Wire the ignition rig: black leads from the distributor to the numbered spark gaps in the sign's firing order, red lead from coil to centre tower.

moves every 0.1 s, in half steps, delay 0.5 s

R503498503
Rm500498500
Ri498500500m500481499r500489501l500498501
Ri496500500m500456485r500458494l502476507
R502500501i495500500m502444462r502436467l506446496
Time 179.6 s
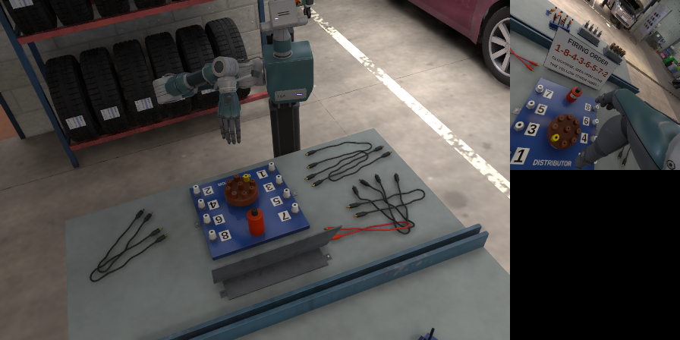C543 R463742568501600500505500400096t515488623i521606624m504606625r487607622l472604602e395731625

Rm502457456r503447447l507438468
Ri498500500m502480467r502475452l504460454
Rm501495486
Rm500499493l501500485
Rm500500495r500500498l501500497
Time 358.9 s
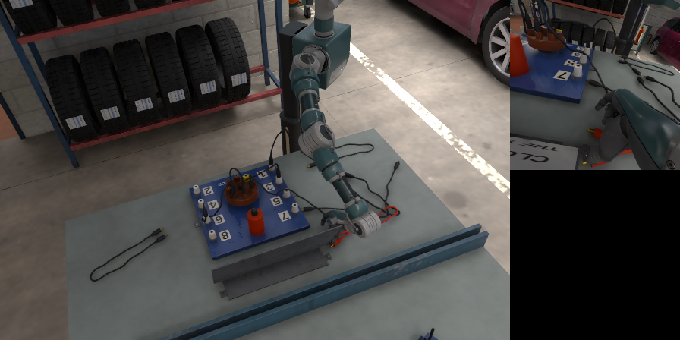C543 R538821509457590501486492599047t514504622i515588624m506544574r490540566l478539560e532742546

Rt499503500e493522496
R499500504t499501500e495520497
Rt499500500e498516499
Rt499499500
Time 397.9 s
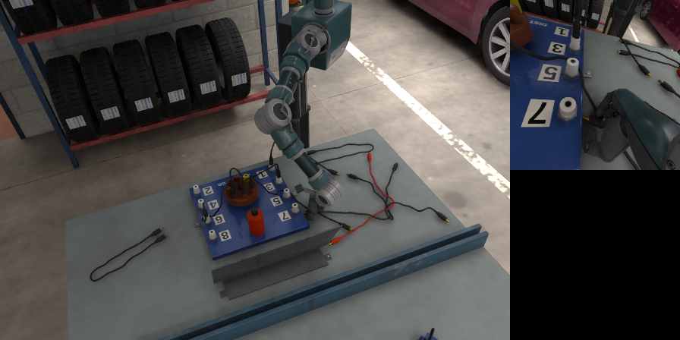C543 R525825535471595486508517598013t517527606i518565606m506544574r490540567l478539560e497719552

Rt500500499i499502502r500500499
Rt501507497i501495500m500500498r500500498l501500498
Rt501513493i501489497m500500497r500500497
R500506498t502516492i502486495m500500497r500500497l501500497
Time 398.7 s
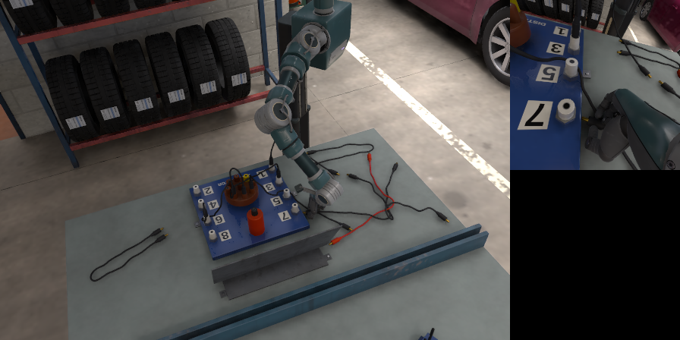C543 R525825536472595487508516598005t518532606i519561604m506544574r490540566l478539559e497719552

R499450504t500517490m500500497r500500497l500500498
R499440504
R499442504t500518489i503484491m500500497r500501497l500501498
R500452502
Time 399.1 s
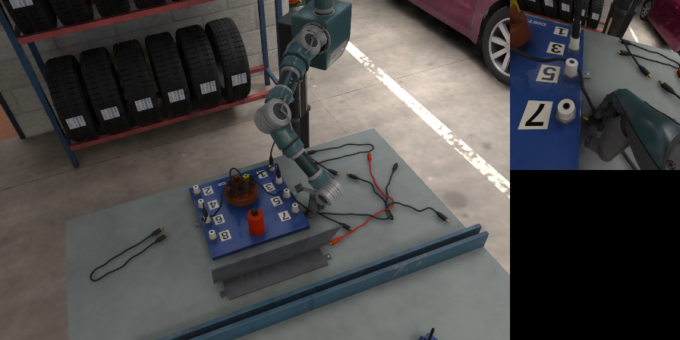C543 R525825535472595486508517598004t520533607i518560606m506544570r490540562l479539556e497719552

R499472502
Rm500501498r499501499l500501499
hold
hold
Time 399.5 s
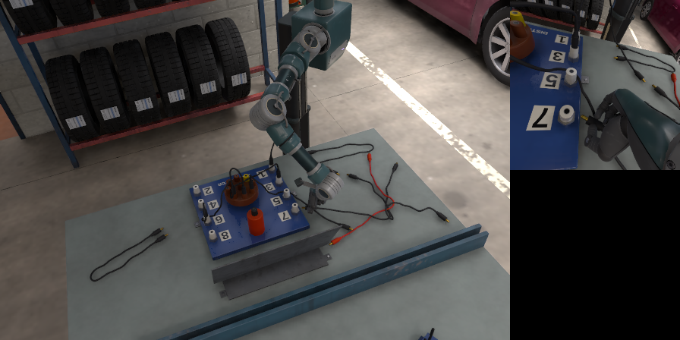C543 R525816535472595486508517598003t520533607i518560607m507544566r491540559l479539553e492714553

Rr500502499l500501499
hold
hold
hold
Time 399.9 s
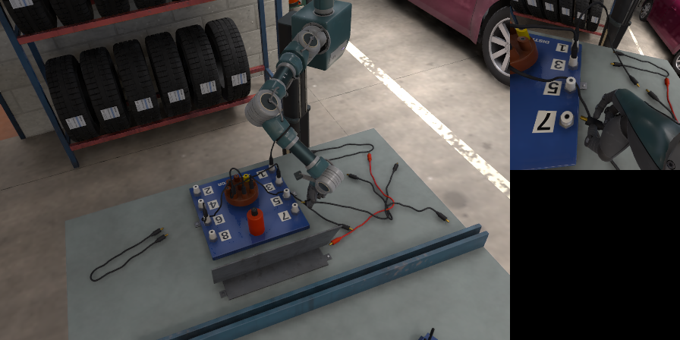C543 R525810535472595486508517598003t520533607i520560608m507544564r490541557l479541552e490711554

R500520502
R500540502
R501560504
R501564504
R499556504
R499540502t500514492i501487492
R499522502t500505498i500495498
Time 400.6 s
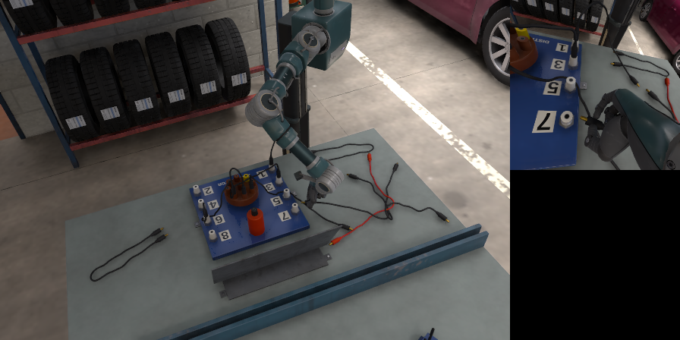C543 R525811535472595486508517598004t520533607i520560608m507545563r490543556l478542551e490711554

Rt501499501i500500501
Rt501499500i500502501
Rt501498501i500503502
Rt500497500i499504501
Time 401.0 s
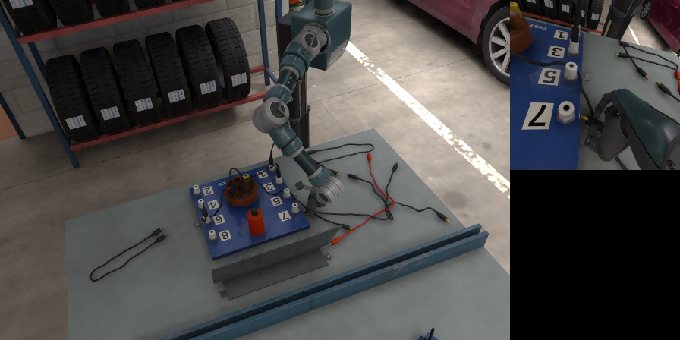C543 R526823535471595486508517598004t519534607i520560608m507545563r490543556l478542551e496718553

Rt500495501i499506502
Ri499507503
Rt500498500i499508504
Rt500501499i499509505
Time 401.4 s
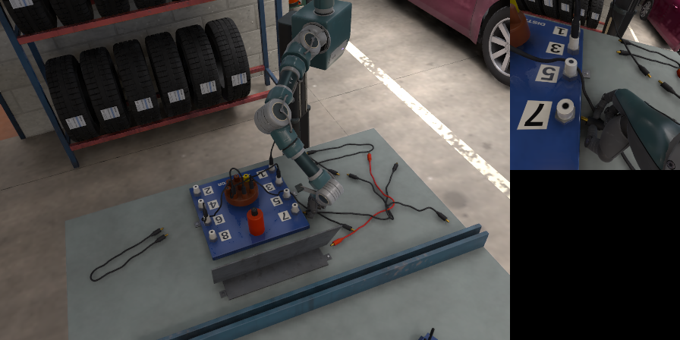C543 R526825536472595486508517598005t519532607i521559606m507545563r490543556l478542551e497719552

Ri499509506
R499510502t500501500i499510506
R499514502t498503500i497504505m500499512r500497510l501497509
Rt498506500i497504504
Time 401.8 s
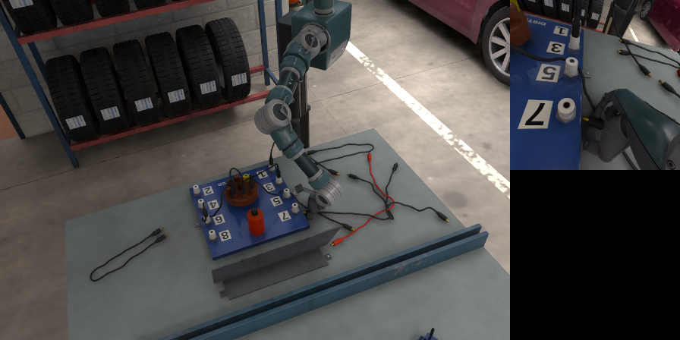C543 R525826535472595486508517598010t520528607i521560604m507545563r490543556l478542551e497719552

R499514502i497504503r500498509
Rt499503500i498504504
Rt500506497i499498502m499500500r500500499l500500499
Rt501512492i501492499m500500497r500500497l500500497
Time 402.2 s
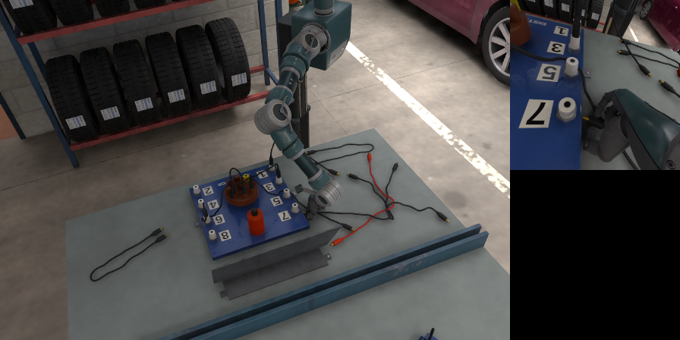C543 R525825535472595487508516598010t520528607i520561605m507545563r490543556l478542551e497719552

R502512500t502518489i502488496l501500497
R501506498i502488497m500500497r500500497l501501497
R501496498m500500497r500500497
R498484499t501517491m500500497l500500498
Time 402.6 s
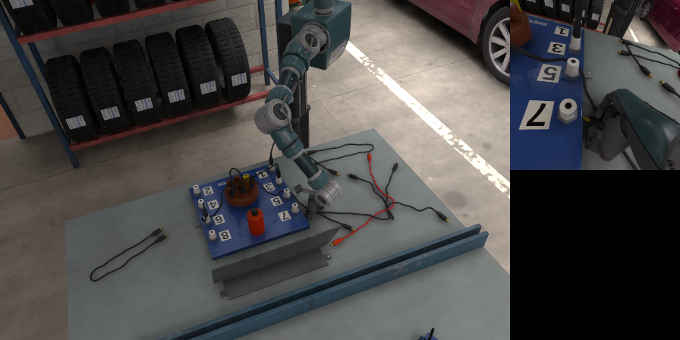C543 R525826535472595487508516598005t518532607i519560604m507543573r490540566l479539560e497720552

R498470500t501517491i501486494m500500497r500500497l500500498
R499452504i501484491m500500497l500500498
R499440504
R497442505t502517490m500500497r500501498l500501498
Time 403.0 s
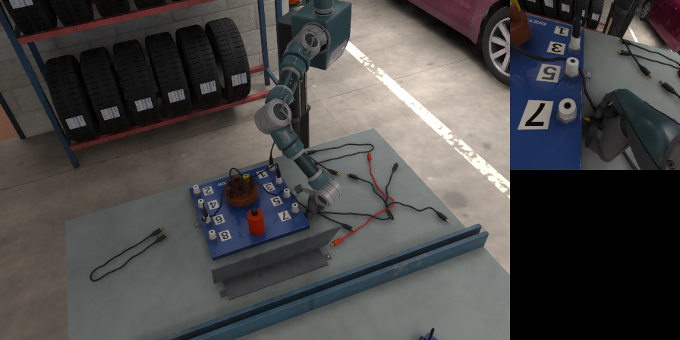C543 R525826536472595487508516598004t519533606i520560603m506543570r490540563l479539557e497720552

R499452502
R500470502
Rm500501499r500501498l500501499
hold
